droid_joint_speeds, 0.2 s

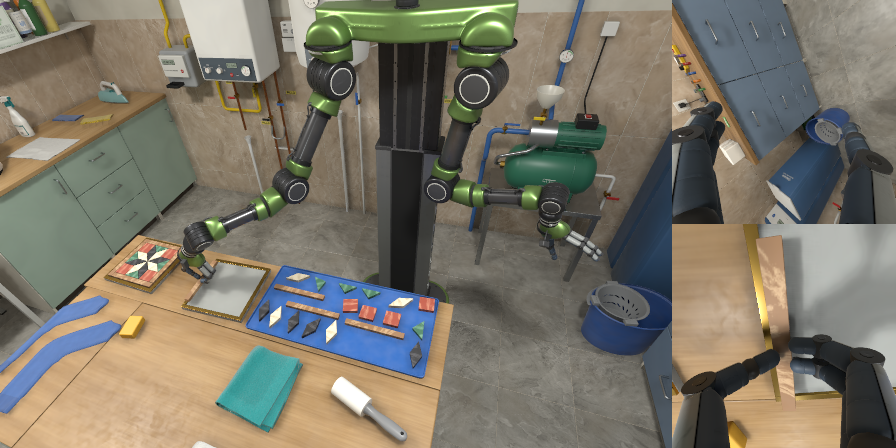R joints 37 27 63 -33 -66 -121, 520 -625 890, 1 0 -100, -2 100 0, 9, tips 0 -13 129, 12 13 131, -12 13 131. L joints 75 -18 124 -12 -100 -15, 156 583 952, 17 68 -71, -48 -58 -66, 126, tips 0 75 145, 12 -74 147, -12 -74 147. Torso joints 728. Base. Camera 1182 211 1874, -70 -30 -65, -32 94 -9

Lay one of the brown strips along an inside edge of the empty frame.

[-0.01, 0.00, -0.03, -0.01, 0.02, 0.02, 1.00, 0.000, 0.000, 0.000, 0.000, 0.000, 0.000, 0.000, 0.000, 0.000, 0.00, 0.00, 0.00, 0.00, 0.00, 0.00, 0.00, 0.000, 0.000, 0.000, 0.000, 0.000, 0.000, 0.000, 0.000, 0.000, 0.000, 0.000, 0.000, 0.00]
